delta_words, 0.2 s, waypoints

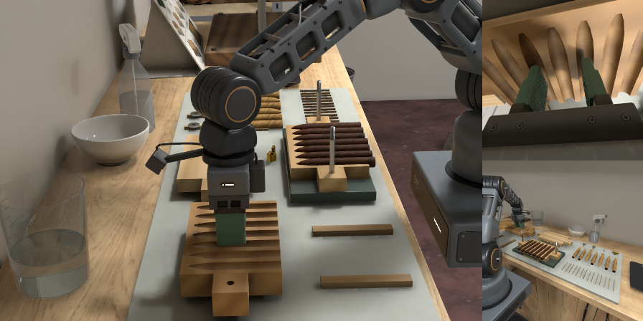R -30 485 897, 0 100 0, 1 0 100, 46. Base. Camera 557, -1 40 92, 100 3 0

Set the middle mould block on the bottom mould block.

R down 5 tipaway 0 B500500500
